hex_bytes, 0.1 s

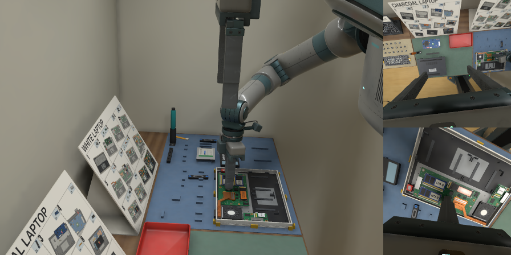R 143 704 1199, 0 100 0, 21 0 -98, 0. L 69 223 714, 0 100 0, 0 0 100, 128. Base. Camera 736, 1 39 92, 100 -3 0

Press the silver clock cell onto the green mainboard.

7FF802813800800800FFF800800800800800800000800800800
